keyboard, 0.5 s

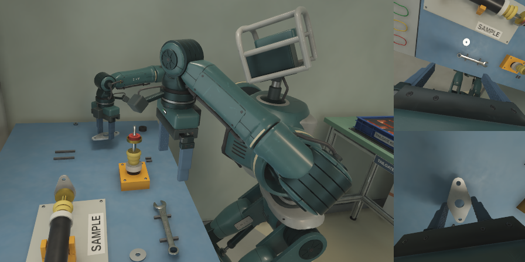R -303 543 1091, -1 100 0, 81 1 -58, 54. L -18 318 550, -1 100 1, -40 -1 92, 110. Base. Camera 603, 4 41 91, 99 -10 0

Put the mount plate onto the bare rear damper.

R> d34 r53 s65 q20 x10
